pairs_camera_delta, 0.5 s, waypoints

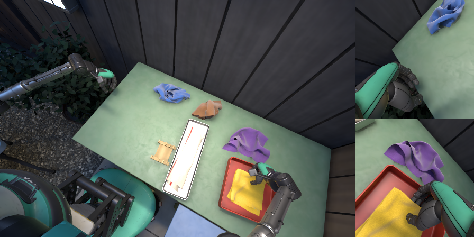R 341 269 732, -16 66 74, 32 -67 67, 27, tips 15 26 124, 21 67 125, 4 68 125, -13 68 121, -28 70 110. L -358 -157 849, -18 57 80, -57 60 -56, 23, tips 15 -28 124, 21 -65 125, 4 -65 125, -13 -66 122, -28 -68 109. Base. Camera 1560, 5 -43 -90

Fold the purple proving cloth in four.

R: position x=-14 y=-45 z=-65 rotation rx=+8.0 ry=+0.5 rz=-4.7 grip=+1 thumb thumb_x=+0 thumb_y=+0 thumb_z=+0 index index_x=+0 index_y=+0 index_z=+0 middle middle_x=+0 middle_y=+0 middle_z=+0 ring ring_x=+0 ring_y=+0 ring_z=+0 little little_x=+0 little_y=+0 little_z=+0 | L: position x=+0 y=+0 z=+0 grip=-1 thumb thumb_x=+0 thumb_y=+0 thumb_z=+1 index index_x=+0 index_y=+0 index_z=+0 middle middle_x=+0 middle_y=-1 middle_z=+0 ring ring_x=+0 ring_y=+0 ring_z=+0 little little_x=+0 little_y=+0 little_z=+0 | base forward=+0 left=+0 turn_left=+0.0
